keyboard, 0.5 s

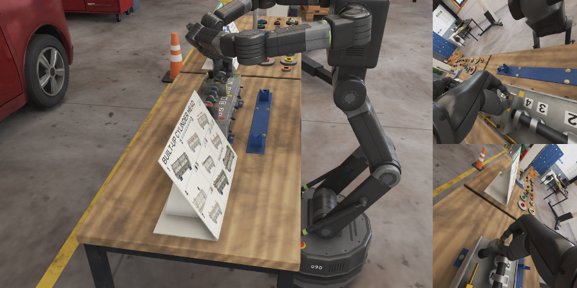R -12 669 1706, -1 100 0, 25 0 97, 2, tips 15 33 124, 17 56 126, 6 45 63, -10 43 56, -22 42 51. L 19 669 1504, 0 100 1, -81 1 -58, 1, tips 16 -35 124, 18 -57 126, 7 -45 63, -10 -43 56, -22 -42 51. Base. Camera 860, -1 55 84, 100 1 0

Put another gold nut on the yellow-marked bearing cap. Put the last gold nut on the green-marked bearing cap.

R> w1 e4 x2 L> d1 r1 w1 e4 x1
